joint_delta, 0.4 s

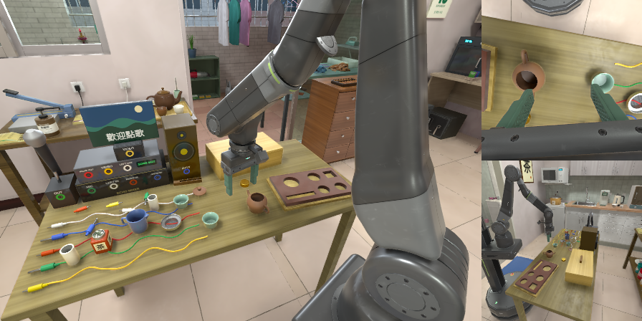R joints -8 31 101 0 49 11, 479 -5 144, 0 0 -100, 5 100 0, 79. Torso joints 449. Base. Camera 71 342 574, 65 -54 -54, -63 -77 1

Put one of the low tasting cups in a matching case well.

R417609455502434591495 B500500500
